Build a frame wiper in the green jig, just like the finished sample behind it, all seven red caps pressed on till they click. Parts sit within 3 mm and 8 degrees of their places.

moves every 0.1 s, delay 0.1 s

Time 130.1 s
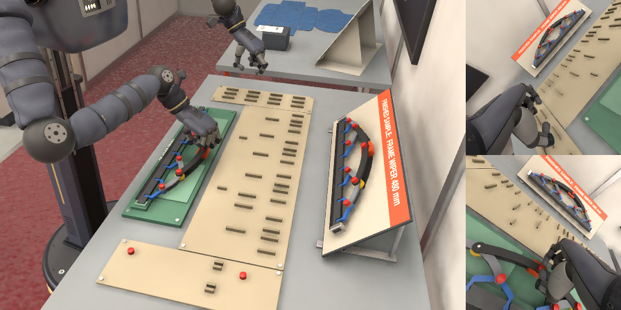C535 R483656476499600500597501476002t518533607i519557608m507545563r490543556l478542551e412611416 L515633549500600500414500551025t516480606i516425608m507456574r490460565l479461559e473555634

Rt500505498i500496498
R500501500t500501499i500499499
Rt500499500i500501500
Rt500497500i500503500
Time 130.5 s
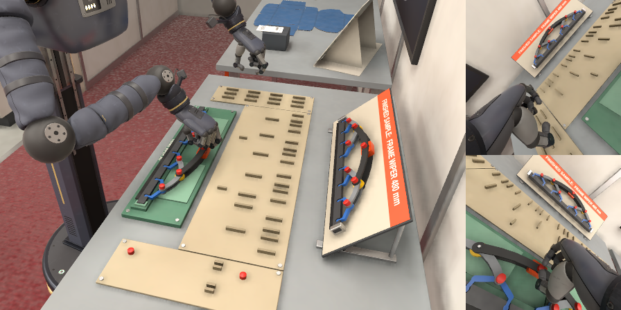C535 R483657476499600499597501476002t518533607i518557608m507545563r490543556l478542551e412611416 L516633549500600500414500551025t516480606i516425608m507456574r490460565l479461559e473555634

R500498500t500496500i500504500
R500494500t500495500i499507500m500499504r500499502l500499501
R501489496t500498500m500498507r500498506l501498505
R505487479m500498508r500499504l500498504e499487484
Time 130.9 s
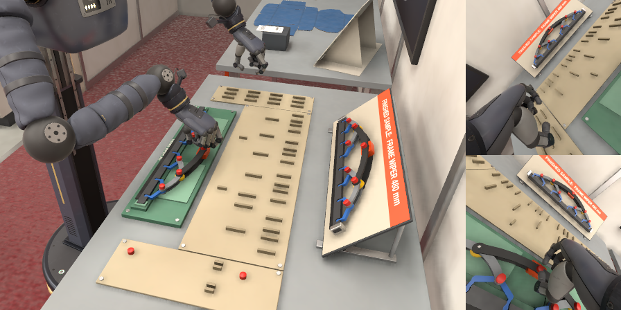C535 R483656476499600500597501476008t518529607i518561608m507545564r490543556l478542551e412611416 L516633549500600500414500551025t516480606i516425608m507456574r490460565l479461559e473555634

R509488461500499500500m500500506r500498506l501498506e493480473
R512492449m500501504r500499505e486478470
R513496443m500501503l501499504e483477471
R514498440
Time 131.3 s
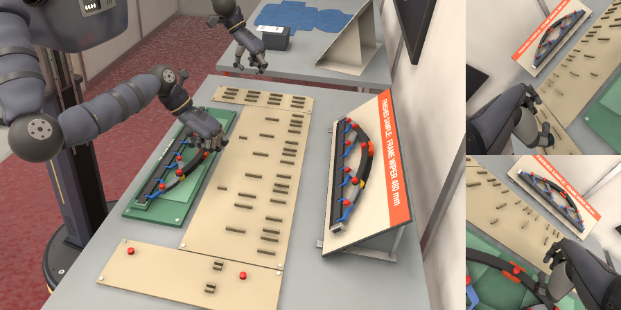C535 R487651458499600499597501477010t518529607i518565608m507544573r490540564l479539558e407601403 L516633549500600500414500551025t516480606i516425608m507456574r490460565l479461559e473555634

R514499441500499500500r500500501
R514501441
R514502440500499499500
R514502440
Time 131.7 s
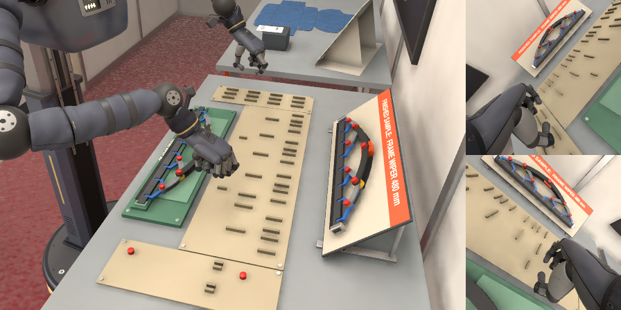C535 R493651436498600499598501478010t518529607i518565608m507544574r490540566l479539559e402594396 L515633549500600500414500551025t516480606i516425608m507456574r490460565l479461559e473555634

R514503441501499499500e496483488
R514504441e500484491
R514505441
R514507441
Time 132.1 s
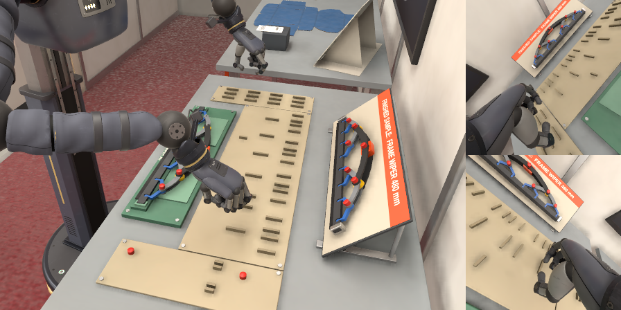C535 R500652410499600500598501479010t518529607i518565608m507544574r490540566l479539559e400587391 L515633549500600500414500551025t516480606i516425608m507456574r490460565l479461559e473555634

R514508443500499500500
R512509448
R510510456499499499500
R507510469
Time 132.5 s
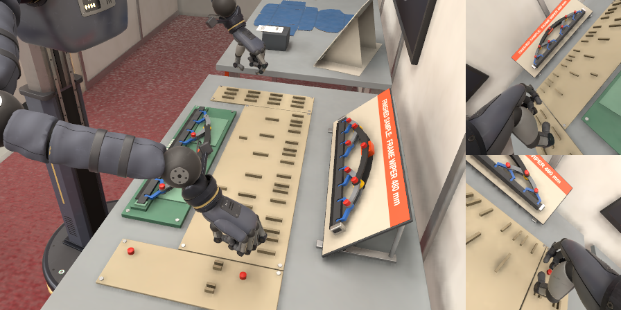C535 R506655385499600501598501480010t518529607i518565608m507544574r490540566l479539559e406584391 L515633549500600500414500551025t516480606i516425608m507456574r490460565l479461559e473554634

R505509482
R502506492
hold
hold
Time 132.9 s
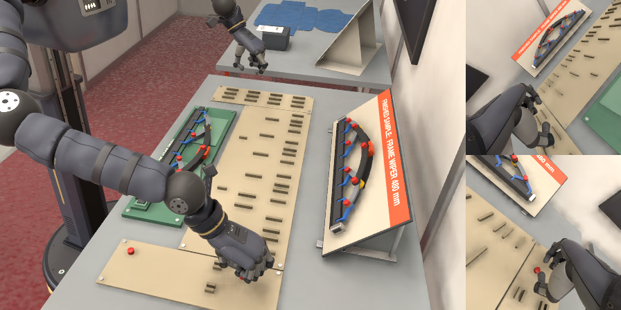C535 R508659375500600500598500481010t518529607i518565608m507544574r490540566l479539559e410586394 L516633549500600500414500551025t516480606i516425608m507456574r490460565l479461559e473554634

hold
hold
R500505500
R500511500
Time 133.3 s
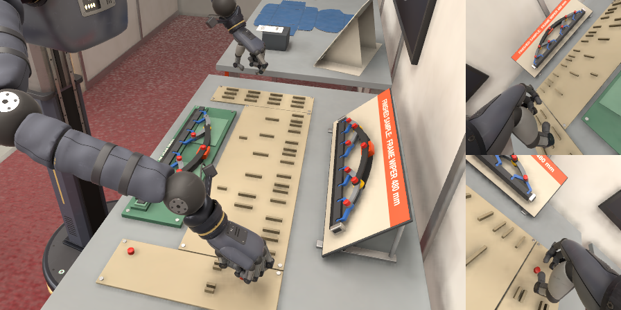C535 R508659375500600500598500481010t518529607i518565608m507544574r490540566l479539559e410586394 L515633549500600500414500551025t516480606i516425608m507456574r490460565l479461559e473554634

R500512501
R500510501t499505500i500496500
R500506500i500495500
R500503500i501495500
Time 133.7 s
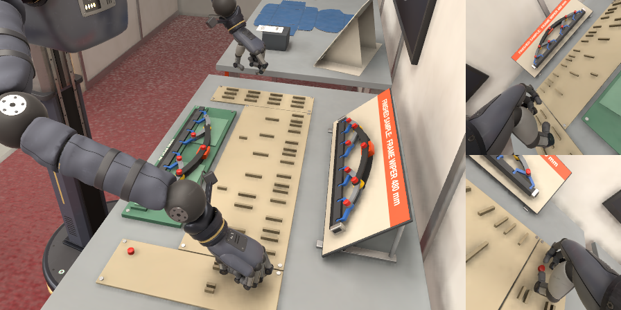C535 R508664376500600500598500481007t517531607i518563608m507544574r490540566l479539559e412588396 L516633549500600500414500551025t516480606i516425608m507456574r490460565l479461559e473554634

Rt500502500i501495500
Ri501495500
Rt501498499i500499499
Rt501501498i500498498m500500499r500500499l500501499
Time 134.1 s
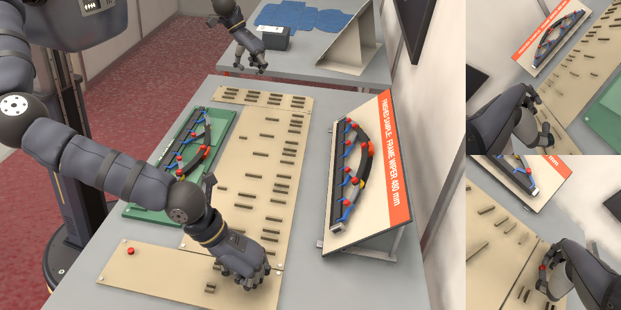C535 R508665376500600500598500481003t517533607i519558609m507544574r490540566l479539559e412588396 L515633549500600500414500551025t516480606i516425608m507456574r490460565l479461559e473554634

Rt501504497i501496497m500500497r500500497l501500497
hold
Rt500506498i501494498m500500497r500500497l501501497
Rm500500497r500500497l501501497
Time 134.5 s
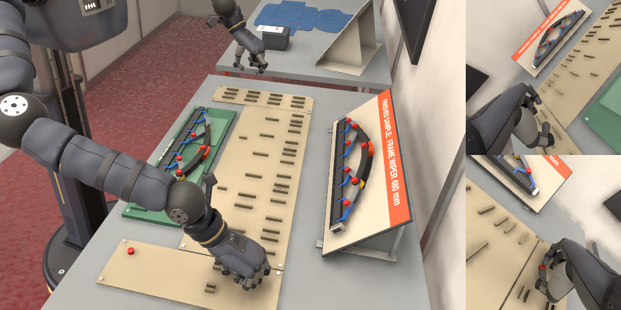C535 R508665376500600500598500481002t518534606i519558607m507544571r490540563l479539557e412588396 L515633549500600500414500551025t516480607i516425608m507456574r490460565l479461559e473554634

R500499500m500500497
R500494500m500500497r500500497l500500498
R499488503i501494497m500500497l500500498
R496482518m500500497r500501497l500500498
